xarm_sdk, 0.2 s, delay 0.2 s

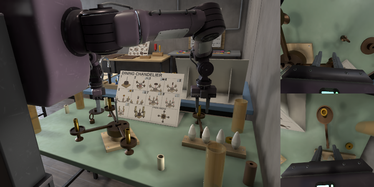R 527 -450 911, 0 0 -100, 19 -98 0, 34. L 427 80 902, -1 1 -100, 80 59 0, 34. Base. Camera -360 -500 1308, 87 36 -33, 37 -93 -5
right.set_servo_cartesian([527.2, -450.2, 910.7, -180.0, 0.2, 11.1])
right.set_gripper_position(266)
left.set_servo_cartesian([427.1, 80.4, 901.6, -179.9, -0.7, 126.5])
left.set_gripper_position(266)
base.move(0.0, 0.0, 0.0)

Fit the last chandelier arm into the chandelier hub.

right.set_servo_cartesian([528.0, -450.2, 910.8, -180.0, 0.1, 11.0])
left.set_servo_cartesian([505.2, 140.4, 892.2, -180.0, -0.7, 123.1])
base.move(0.0, 0.1, 0.0)
